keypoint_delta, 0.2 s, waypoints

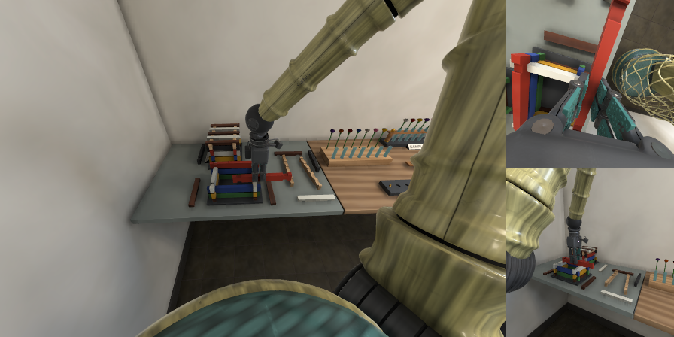R 23 451 477, 1 100 0, 5 0 -100, 16. Base. Head -26 41. Camera 621, 0 66 75, 100 0 0

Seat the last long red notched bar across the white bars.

R445499509499500494498501507
